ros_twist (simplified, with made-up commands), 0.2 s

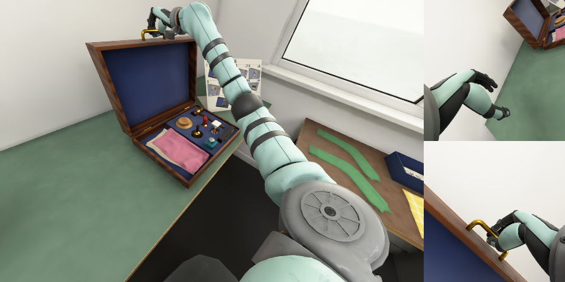R 794 -310 378, 63 16 -76, 74 19 65, 0, tips 13 35 102, 18 44 104, 4 42 104. L 484 284 261, 25 -9 -97, -91 33 -26, 49, tips 12 -8 105, 18 -70 105, 3 -70 105. Base. Head -41 35. Camera 193 -56 504, 46 -54 -71, -63 -76 16

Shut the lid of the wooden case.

right_twist: {linear: {x: -0.249, y: -0.065, z: 0.010}, angular: {x: 0.00, y: 0.00, z: 0.00}}
right_gripper: {position: 0.000}
right_thumb: {thumb_x: 0.015, thumb_y: 0.086, thumb_z: -0.058}
right_index: {index_x: -0.006, index_y: -0.068, index_z: -0.042}
right_middle: {middle_x: 0.005, middle_y: -0.041, middle_z: -0.025}
left_twist: {linear: {x: -0.003, y: 0.000, z: 0.002}, angular: {x: 0.00, y: 0.00, z: 0.00}}
left_gripper: {position: 0.048}
left_thumb: {thumb_x: 0.000, thumb_y: 0.000, thumb_z: 0.000}
left_index: {index_x: 0.000, index_y: 0.000, index_z: 0.000}
left_middle: {middle_x: 0.000, middle_y: 0.000, middle_z: 0.000}
cmd_vel: {linear: {x: 0.000, y: 0.000}, angular: {z: 0.00}}
head: {pan: 0.00, tilt: 0.00}
